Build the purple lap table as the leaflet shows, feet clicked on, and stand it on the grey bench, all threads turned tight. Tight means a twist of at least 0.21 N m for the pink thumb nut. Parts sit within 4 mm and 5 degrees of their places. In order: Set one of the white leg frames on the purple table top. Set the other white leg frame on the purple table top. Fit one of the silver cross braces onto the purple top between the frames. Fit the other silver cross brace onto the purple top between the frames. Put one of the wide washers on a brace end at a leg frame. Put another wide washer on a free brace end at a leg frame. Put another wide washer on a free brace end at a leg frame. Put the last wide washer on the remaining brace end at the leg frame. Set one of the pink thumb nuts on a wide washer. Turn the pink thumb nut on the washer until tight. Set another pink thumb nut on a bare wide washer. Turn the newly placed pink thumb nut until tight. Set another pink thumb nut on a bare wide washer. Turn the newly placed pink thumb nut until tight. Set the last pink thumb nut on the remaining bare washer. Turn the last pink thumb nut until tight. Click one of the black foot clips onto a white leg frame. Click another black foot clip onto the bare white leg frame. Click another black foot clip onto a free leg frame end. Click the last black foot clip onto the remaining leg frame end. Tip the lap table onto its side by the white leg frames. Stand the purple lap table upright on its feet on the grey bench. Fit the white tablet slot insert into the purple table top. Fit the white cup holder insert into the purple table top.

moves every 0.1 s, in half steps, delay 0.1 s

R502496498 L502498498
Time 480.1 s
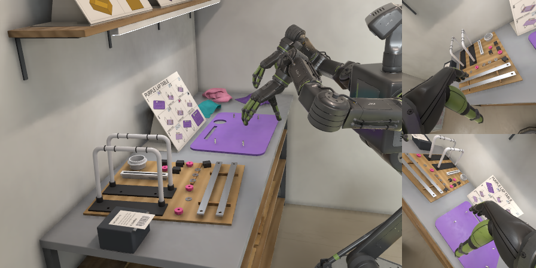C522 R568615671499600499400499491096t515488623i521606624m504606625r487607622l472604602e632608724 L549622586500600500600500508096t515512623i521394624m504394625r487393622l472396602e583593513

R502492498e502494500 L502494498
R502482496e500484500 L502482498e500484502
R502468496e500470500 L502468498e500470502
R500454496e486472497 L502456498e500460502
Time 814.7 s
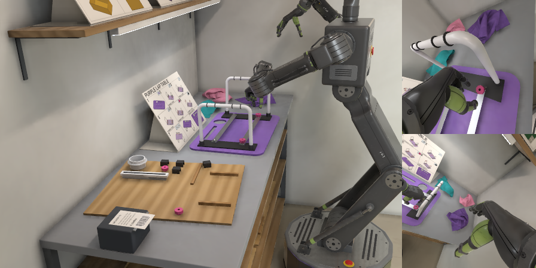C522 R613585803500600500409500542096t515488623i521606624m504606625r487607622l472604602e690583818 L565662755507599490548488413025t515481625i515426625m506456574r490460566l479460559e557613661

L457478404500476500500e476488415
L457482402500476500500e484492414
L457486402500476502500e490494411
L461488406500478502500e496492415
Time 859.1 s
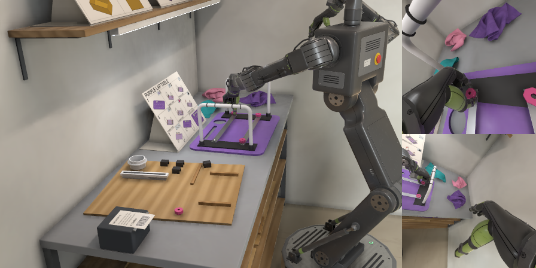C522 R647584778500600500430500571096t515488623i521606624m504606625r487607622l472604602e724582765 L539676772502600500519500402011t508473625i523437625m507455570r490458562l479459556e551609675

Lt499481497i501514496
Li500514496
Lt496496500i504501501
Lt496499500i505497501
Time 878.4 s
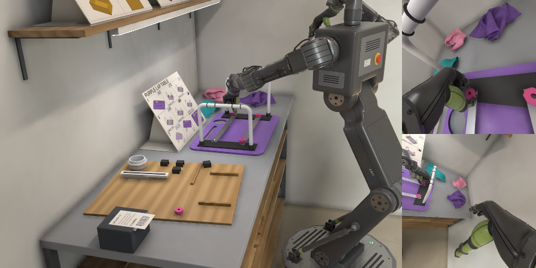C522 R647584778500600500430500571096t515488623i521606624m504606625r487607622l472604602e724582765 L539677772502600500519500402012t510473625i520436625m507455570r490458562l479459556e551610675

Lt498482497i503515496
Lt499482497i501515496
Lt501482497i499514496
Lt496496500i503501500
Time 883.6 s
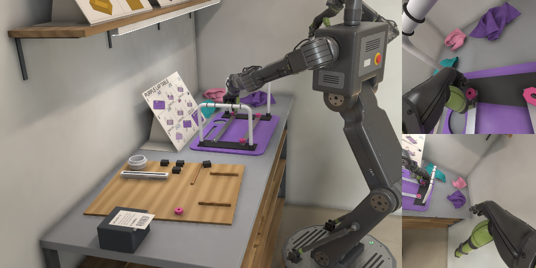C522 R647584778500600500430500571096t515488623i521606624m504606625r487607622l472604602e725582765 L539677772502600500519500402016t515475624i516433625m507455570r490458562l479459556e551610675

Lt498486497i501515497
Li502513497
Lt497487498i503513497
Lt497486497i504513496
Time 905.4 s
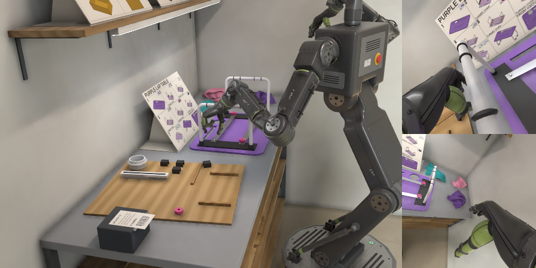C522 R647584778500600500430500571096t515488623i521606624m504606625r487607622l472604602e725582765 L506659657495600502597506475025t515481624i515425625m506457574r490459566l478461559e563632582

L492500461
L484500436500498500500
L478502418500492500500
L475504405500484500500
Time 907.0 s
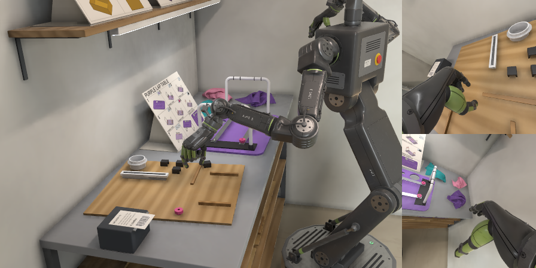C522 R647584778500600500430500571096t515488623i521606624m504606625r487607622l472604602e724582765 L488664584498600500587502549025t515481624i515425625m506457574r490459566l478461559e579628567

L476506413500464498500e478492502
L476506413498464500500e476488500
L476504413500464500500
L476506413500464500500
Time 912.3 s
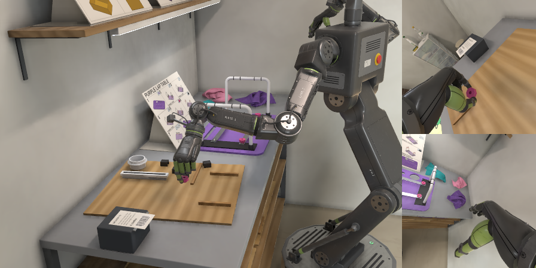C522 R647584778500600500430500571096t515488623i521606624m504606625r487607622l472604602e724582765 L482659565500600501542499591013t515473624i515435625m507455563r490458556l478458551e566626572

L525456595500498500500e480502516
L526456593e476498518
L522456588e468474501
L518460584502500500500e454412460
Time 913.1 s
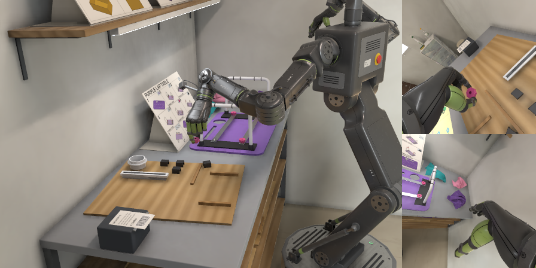C522 R647584777500600500430500571096t515488623i521606624m504606625r487607622l472604602e724582765 L492642605500600500541500591013t515473624i515435625m507455562r490457556l478458551e548597568

L510482539e473456514
L509482533e476464516
L509482533e478468516
L509484531500498500500e478470518
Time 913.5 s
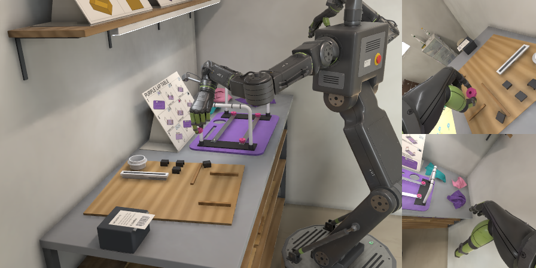C522 R647584778500600500430500571096t515488623i521606624m504606625r487607622l472604602e725582765 L495638614500600501540499592013t515472624i515435625m507455562r490457556l478458551e542589572

L508488525e483474514
L506488519e487476511
L506490517e489480509
L506492517502498498500e489486511
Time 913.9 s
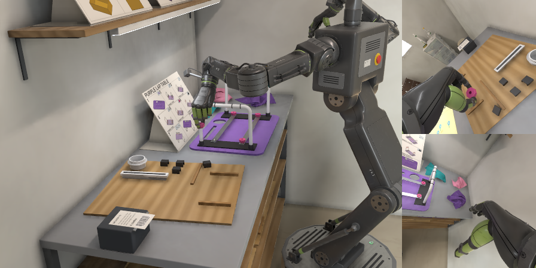C522 R647584778500600500430500571096t515488623i521606624m504606625r487607622l472604602e724582766 L496635620500600501540499592013t515472624i515435625m507455562r490457556l478458551e539584575

L508492517e489488511
L508492519e489486511
Re500502500 L506492519e487484513
Re498504504 L506492519e489482515
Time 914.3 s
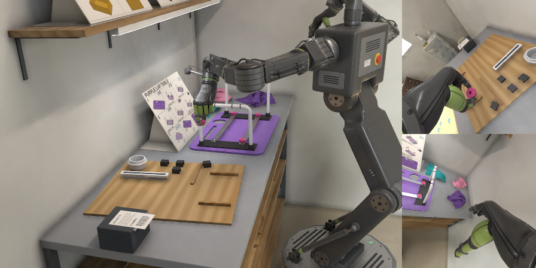C522 R647584778500600500430500571096t515488623i521606624m504606625r487607622l472604602e725582765 L497634624501600501539499592013t515472624i515435625m507455562r490457556l478458551e537581578

L506490519e487486515
Re500500502 L510488527e486480521
Re502500500 L514484541502498498500e479472532
Re502500500 L513478549e476468542
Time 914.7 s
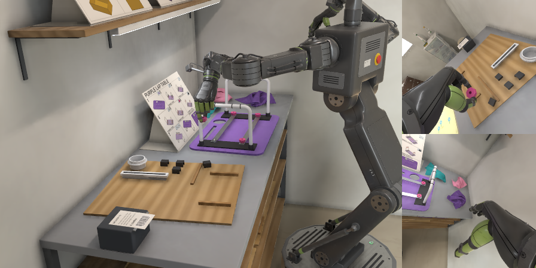C522 R647584778500600500430500571096t515488623i521606624m504606625r487607622l472604602e724582765 L498632630500600501539499592013t515472624i515435625m507455562r490457556l478458551e533576583

L515478554e478468546
L518474568e474464560
L522468586500498500500e470458584
L525468597e473458596
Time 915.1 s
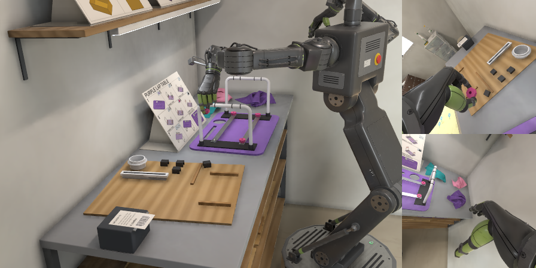C522 R647584778500600500430500571096t515488623i521606624m504606625r487607622l472604602e724583766 L502626644501600501538498592013t515472624i515435625m507455562r490457556l478458551e527568596

L527474601500498500500e481456601
L527482601e490450608
L527488601500498500500e500446610
L525504599e508458613
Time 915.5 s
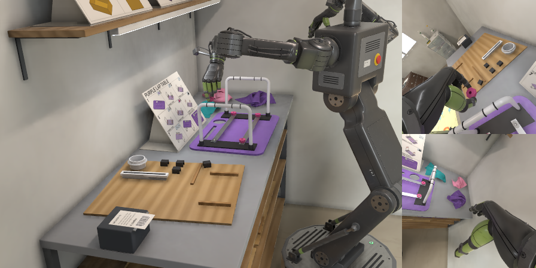C522 R647584778500600500430500571096t515488623i521606624m504606625r487607622l472604602e724583766 L507622667500600501537499593013t515472624i515435625m507455562r490457556l478458551e525557620

L521520596500498500500e510486607
L516546584e507518595
L512570567502498500500e507536581
L506586547502496500500
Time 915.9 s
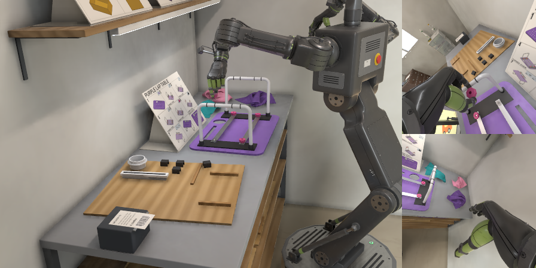C522 R647584778500600500430500571096t515488623i521606624m504606625r487607622l472604602e724582765 L512629688501600500535500594013t515472624i515435625m507455562r490457556l478458551e526559642

L501596528
L499600514
L496602502502498502500
L491596491
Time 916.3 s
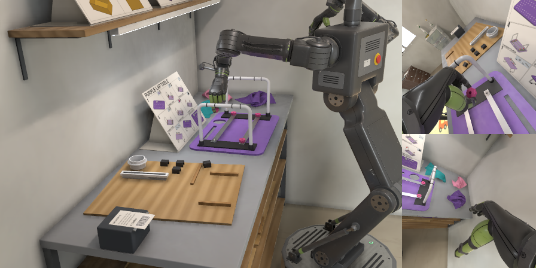C522 R647584778500600500430500571096t515488623i521606624m504606625r487607622l472604602e724582765 L512651694501600500533500594013t515472624i515435625m507455562r490457556l478458551e527572650

L490586481
L490562477500500500500
L492538479
L496520484
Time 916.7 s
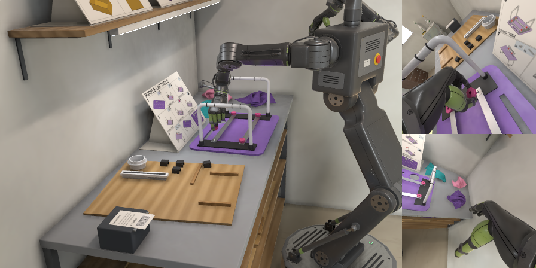C522 R647584778500600500430500571096t515488623i521606624m504606625r487607622l472604602e724582765 L510668691500600500532500595013t515472624i515435625m507455562r490457556l478458551e527581651

L497510488
L499504492
L500500496
hold
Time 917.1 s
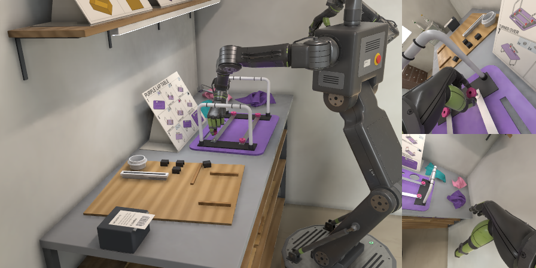C522 R647584778500600500430500571096t515488623i521606624m504606625r487607622l472604602e724582765 L510671689500600500532500595013t515472624i515435625m507455562r490457556l478458551e527582650

hold
hold
hold
L500498496
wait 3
L500500496
L500504496
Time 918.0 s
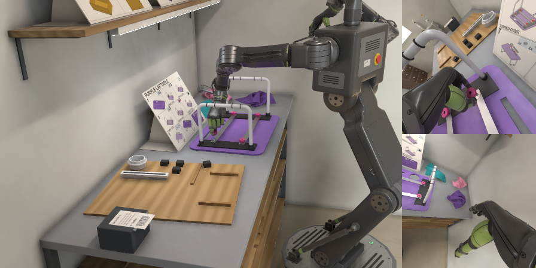C522 R647584778500600500430500571096t515488623i521606624m504606625r487607622l472604602e724582765 L510671689500600500532500595013t515472624i515435625m507455562r490457556l478458551e527582649

L500508496
L498508496
L498510496
L500510496
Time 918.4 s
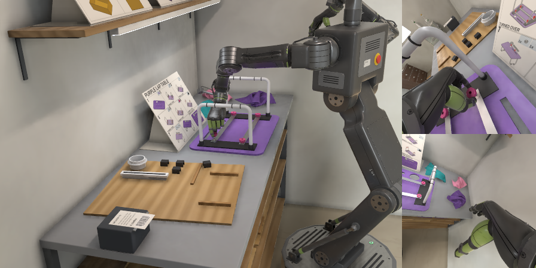C522 R647584778500600500430500571096t515488623i521606624m504606625r487607622l472604602e724582765 L509673689500600500532500595013t515472624i515435625m507455562r490457556l478458551e527584650

L500508498
L500504498
L500502498
L498500498
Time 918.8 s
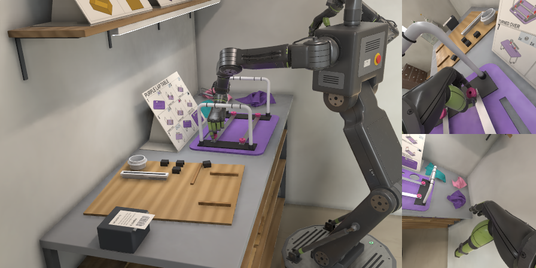C522 R647584778500600500430500571096t515488623i521606624m504606625r487607622l472604602e724582765 L509675689500600500532500595013t515472624i515435625m507455562r490457556l478458551e527585650

hold
L502500500
hold
L502500496
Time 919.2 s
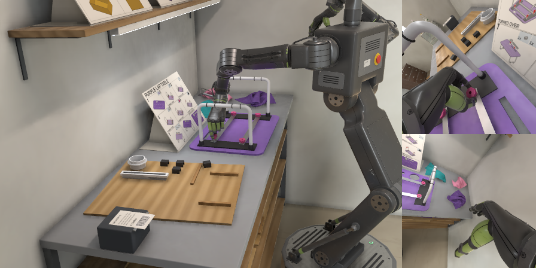C522 R647584778500600500430500571096t515488623i521606624m504606625r487607622l472604602e724582765 L509675689500600500532500595013t515472624i515434625m507455562r490457556l478458551e527585650

L503500494
L501500494
L498502496
L498502498
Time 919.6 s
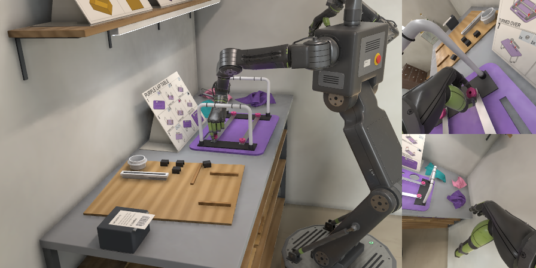C522 R647584778500600500430500571096t515488623i521606624m504606625r487607622l472604602e724582765 L509676688500600500532499595013t515472624i515435625m507455562r490457556l478458551e527585650

hold
L500498498
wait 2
Lt500492498i501508498m500500501r500500501l500500501
Lt500503500i500497500m500500502r500501502
Lt500505500i500495500m500500503l500501502
Lr500501502l501501502
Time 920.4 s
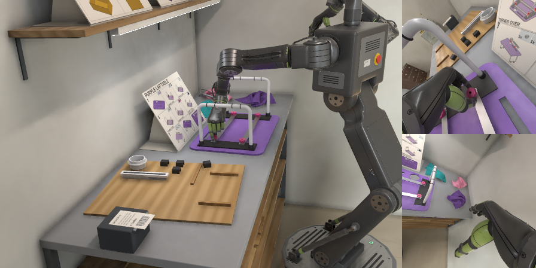C522 R647584778500600500430500571096t515488623i521606624m504606625r487607622l472604602e724582765 L509676689500600500532500595017t515475624i515432625m507455564r490458558l478459552e527585650

Lm500500502r500500502l501501502
Lm500501502r500500502
Lt500499500i500501500l500500501
Lt500495499i500505499m500500502r500500501l500500501
Lt501489498i501511498r500500501l500500501
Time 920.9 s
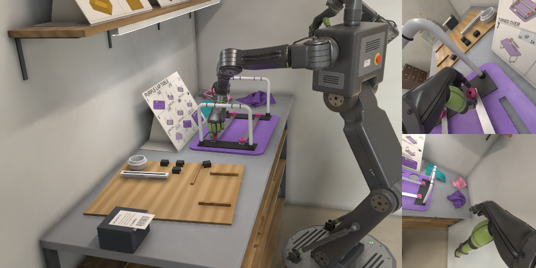C522 R647584778500600500430500571096t515488623i521606624m504606625r487607622l472604602e724582765 L509676689500600500532500595018t515476624i515431625m507455567r490459560l478460554e527585650

Lt501484497i502516497r500500501
Lt498486497i502515497
Li503514497m500500501r500500501l501500501
Lt497486497i504514496
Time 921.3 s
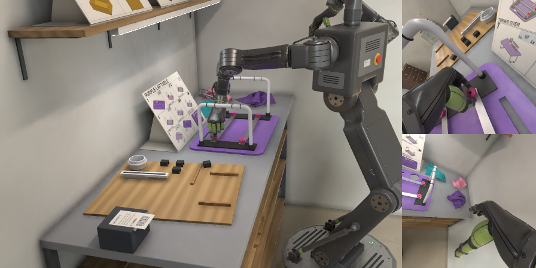C522 R647584778500600500430500571096t515488623i521606624m504606625r487607622l472604602e724582765 L509676689500600500532500595013t514472624i515435625m507455568r490459561l478460555e527585650

Lt497485497
Lt497484497i504515496
L500500498t497483497i504515496
Lt498482497i504516496
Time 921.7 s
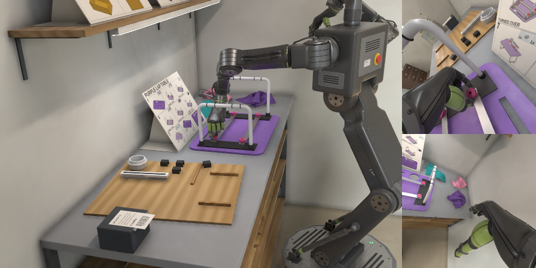C522 R647584778500600500430500571096t515488623i521606624m504606625r487607622l472604602e724582765 L509676689500600500532500595010t507471624i522436626m507455569r490458562l479460556e527585650

Li502516496
Lt502483498i499516496
Lt497497500i502502500
Lt496500500i503499500
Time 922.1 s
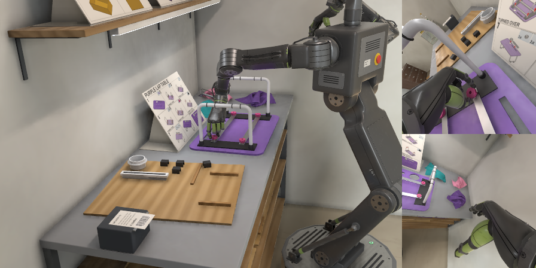C522 R647584778500600500430500571096t515488623i521606624m504606625r487607622l472604602e724583765 L510676689500600500532500595004t500467624i529441626m507455569r490458562l479460556e527585650

Lt496502500i503497500
Lt500504500i500496500
Lt507507500i494493500
Lt514508500i488492500
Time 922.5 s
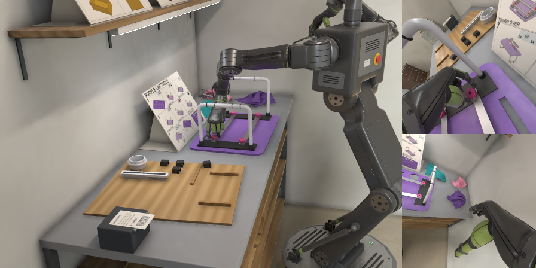C522 R647584778500600500430500571096t515488623i521606624m504606625r487607622l472604602e724583765 L509676689500600500532500595010t499471624i529436626m507455569r490458562l479460556e528585650

Lt515507500i486494500
Lt511501499i490500499
Lt506493498i496508498
Lt503486497i500514497
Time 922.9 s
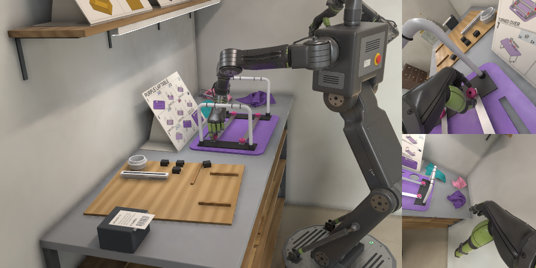C522 R647584778500600500430500571096t515488623i521606624m504606625r487607622l472604602e724582765 L509676689500600500532500595016t515475624i516433625m507455569r490458562l479460556e528585650

Lt501485497i501515497
Lt498486498i502514497
Lt497486497i503514496
Lt497485497i504514496
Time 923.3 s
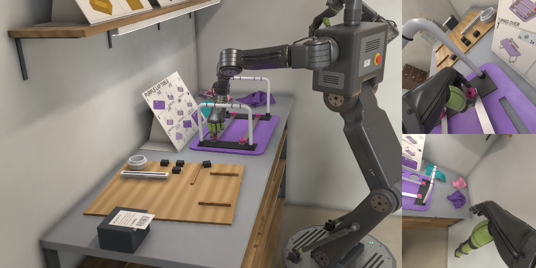C522 R647584778500600500430500571096t515488623i521606624m504606625r487607622l472604602e724582765 L509676689500600500532500595013t513473624i516434626m507455569r490458562l479460556e527585650

Lt497485497i505515496
Lt497483497
Lt498483497i504516496
Lt499482497i502516495
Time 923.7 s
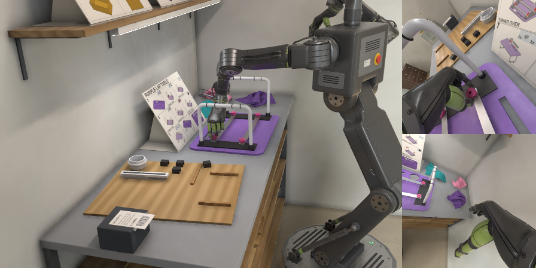C522 R647584778500600500430500571096t515488623i521606624m504606625r487607622l472604602e724582765 L509676689500600500532499595010t506471625i523436626m507455569r490458562l479460556e527585650

Lt501482497i501517495
hold
Lt497498500i503501500
Lt495502500i503497500
